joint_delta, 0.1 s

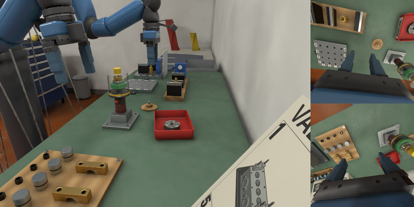R joints 10 -9 133 0 -115 0, 373 -266 219, 15 -3 -99, 17 99 0, 94. L joints -14 13 100 0 -113 -168, 492 116 181, 0 0 -100, -2 -100 0, 46. Torso joints 845. Camera 672 -726 340, -19 91 -38, 98 19 -2

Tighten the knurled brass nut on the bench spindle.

done
